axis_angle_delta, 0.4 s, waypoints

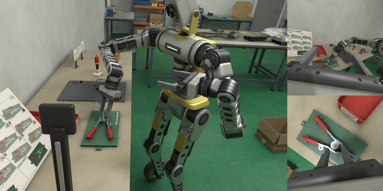R 458 -59 72, 33 9 -94, 27 -96 0, 36. L 332 241 346, 41 -91 -7, -91 -41 2, 110. Base. Camera 802 755 648, -51 -72 -48, -83 55 6

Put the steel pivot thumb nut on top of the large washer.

right position: -1.6 -6.7 3.3; rotation: -0.97 0.19 -0.16 2.9
left position: 0.0 0.0 0.0
base: 0.0 0.0 0.0
